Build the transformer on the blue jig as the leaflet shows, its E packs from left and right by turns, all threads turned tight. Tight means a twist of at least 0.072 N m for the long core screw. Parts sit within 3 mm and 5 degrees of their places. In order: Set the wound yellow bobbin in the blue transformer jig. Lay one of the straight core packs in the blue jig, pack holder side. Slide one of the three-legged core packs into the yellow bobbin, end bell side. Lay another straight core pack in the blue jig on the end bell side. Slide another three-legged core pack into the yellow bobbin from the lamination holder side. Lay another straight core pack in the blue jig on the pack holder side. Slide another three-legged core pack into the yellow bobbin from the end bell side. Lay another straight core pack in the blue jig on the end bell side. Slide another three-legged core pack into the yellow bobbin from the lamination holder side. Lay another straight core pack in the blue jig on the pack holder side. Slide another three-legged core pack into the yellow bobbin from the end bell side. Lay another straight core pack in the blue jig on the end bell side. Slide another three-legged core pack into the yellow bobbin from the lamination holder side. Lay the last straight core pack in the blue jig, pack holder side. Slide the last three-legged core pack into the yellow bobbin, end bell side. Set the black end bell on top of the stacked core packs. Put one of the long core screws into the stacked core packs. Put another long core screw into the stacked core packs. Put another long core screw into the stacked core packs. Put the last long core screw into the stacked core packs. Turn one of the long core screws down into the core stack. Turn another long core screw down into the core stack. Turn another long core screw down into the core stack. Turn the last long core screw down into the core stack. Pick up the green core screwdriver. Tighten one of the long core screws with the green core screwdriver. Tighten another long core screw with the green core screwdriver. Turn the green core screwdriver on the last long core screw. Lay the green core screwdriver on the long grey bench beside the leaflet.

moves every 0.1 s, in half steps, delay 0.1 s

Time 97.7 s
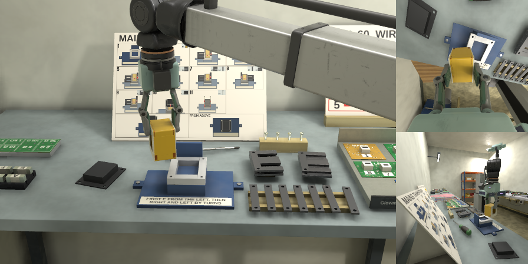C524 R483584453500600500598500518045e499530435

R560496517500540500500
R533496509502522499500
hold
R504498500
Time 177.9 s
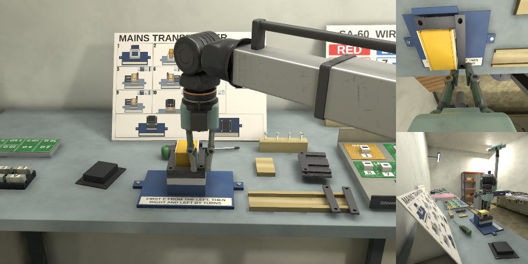C524 R501602443500600500600500494015e518545426

R500500500
hold
hold
R500500500500498500510
R500500500500498500506
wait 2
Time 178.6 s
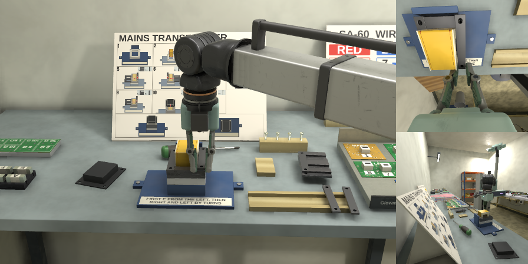C524 R501602443500600500600500495023e518545426

hold
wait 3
R500472500
R501446502500502500514
R509430504500508500500
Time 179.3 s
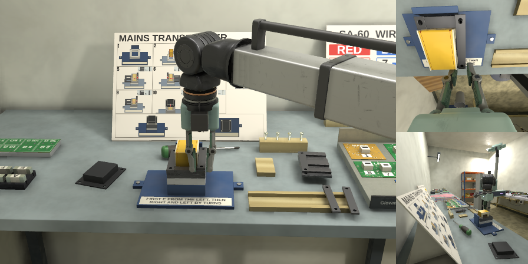C524 R501600444500600500600500495021e518542426

R521436509500514500500
R541456516500530500500
R562478525500546500500
R591496537500566500500
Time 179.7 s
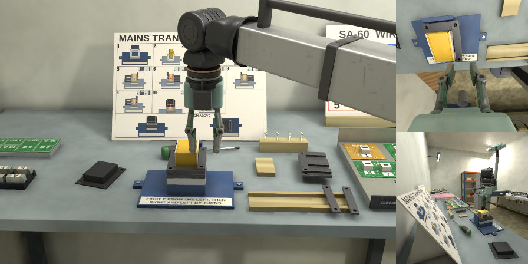C524 R505590445500600500599500484035e523535428

R615506547500582500500
R633520555500594500500
R642532559500602500500
R648546562500608500500
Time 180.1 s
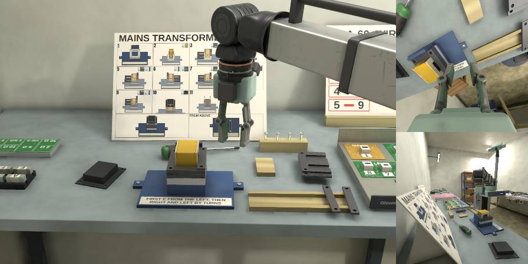C524 R523591453500600500581500441035e542537435

R650558561500608500500
R646566559500606500500
R638568556499600498500
R618562549501588497500
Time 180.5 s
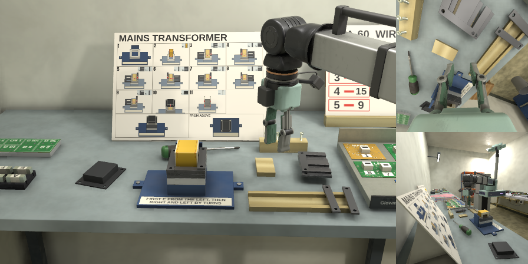C524 R548601463499600500532500405035e563546443

R597554540501572497500
R570538528502552499500
R549526519502534499500
R526514511500518500500
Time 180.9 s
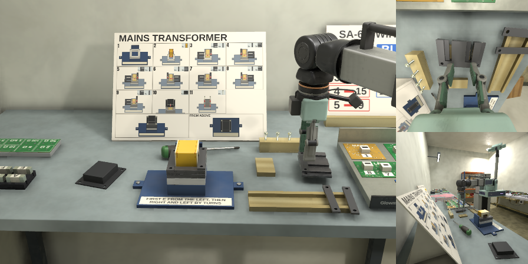C524 R562609469500600500496500400035e573551447

hold
hold
hold
hold
